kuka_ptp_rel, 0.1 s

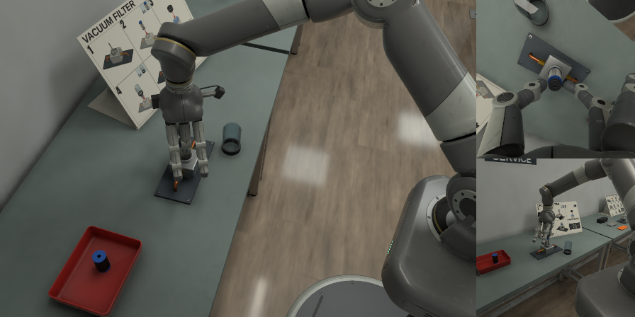R joints 30 56 49 82 -65 74 -125, 699 1 129, 0 0 -100, -66 75 0, 31, tips 0 -29 176, 30 125 157, 0 26 178, -30 123 159. Torso joints 825. Camera 277 574 936, 26 -57 -78, -88 -48 5

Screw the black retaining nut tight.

PTP_REL {A1 1.52, A2 1.95, A3 3.32, A4 -0.11, A5 -4.02, A6 2.04, A7 -5.54}
GRIP(31.4)
SET_torso({t1 0.9})
